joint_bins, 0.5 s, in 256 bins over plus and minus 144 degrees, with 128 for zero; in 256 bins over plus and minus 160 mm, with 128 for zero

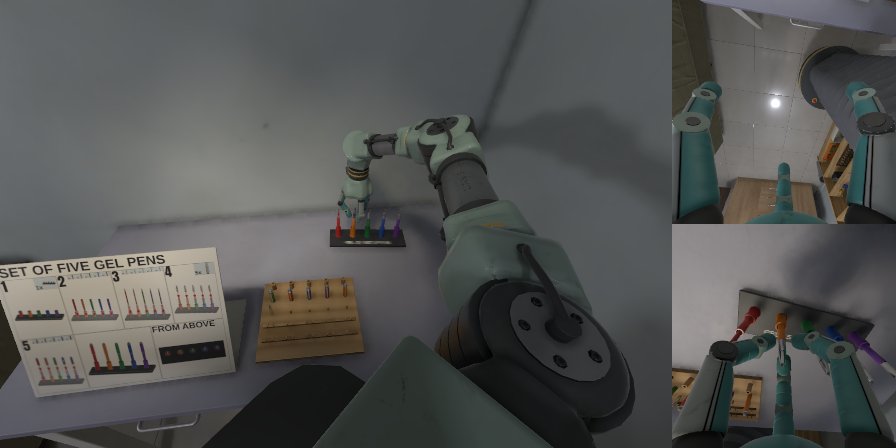R joints 95 59 -125 58 131 -77 167, 508 -573 108, 0 0 -100, -87 -49 0, 21, tips 0 -19 147, 16 9 146, -16 9 146. L joints 110 58 -82 126 -114 131 -66, 359 268 370, 0 1 -100, 0 -100 -1, 142, tips 0 82 147, 71 -41 147, -71 -41 147. Torso joints 378. Base. Head -45 42. Camera 85 -60 669, 52 -52 -67, -71 -71 0

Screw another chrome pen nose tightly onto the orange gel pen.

127 128 131 128 127 126 105 37 128 128 128 128 128 128 128 128 128 128 128 128 128 128 128 128 255 128 128 128 128 128 128 128 128 128 128 128 128 128 128 128
